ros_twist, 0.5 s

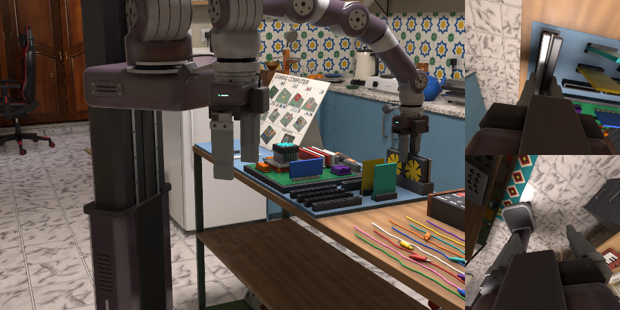R 292 -378 296, 0 0 -100, 0 -100 0, 94. L 455 545 102, 0 0 -100, -70 -71 0, 27. Base. Camera 608 -1157 512, -37 90 -24, 92 38 -1

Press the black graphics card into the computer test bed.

right_twist: {linear: {x: 0.001, y: 0.001, z: 0.000}, angular: {x: 0.00, y: 0.00, z: 0.00}}
right_gripper: {position: 0.094}
left_twist: {linear: {x: -0.002, y: 0.001, z: 0.070}, angular: {x: 0.00, y: 0.00, z: 0.01}}
left_gripper: {position: 0.017}
cmd_vel: {linear: {x: 0.000, y: 0.000}, angular: {z: 0.000}}
